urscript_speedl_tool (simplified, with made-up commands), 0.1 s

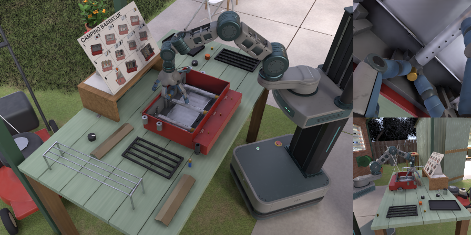R -44 1073 1200, 0 100 0, -50 0 -86, 14, tips 0 -15 156, 97 0 156, 0 17 156, -97 0 156. Base. Camera 1167, -1 72 69, 100 1 0

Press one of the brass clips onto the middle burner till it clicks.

speedl(in_tool([-0.004, 0.004, -0.025, 0.00, 0.00, 0.00]), a=5)
rq_move(221)
set_thumb([0.000, 0.000, 0.000])
set_index([0.000, 0.000, 0.000])
set_middle([0.000, 0.010, 0.008])
set_ring([0.000, 0.000, 0.000])
set_base([0.000, 0.000, 0.00])
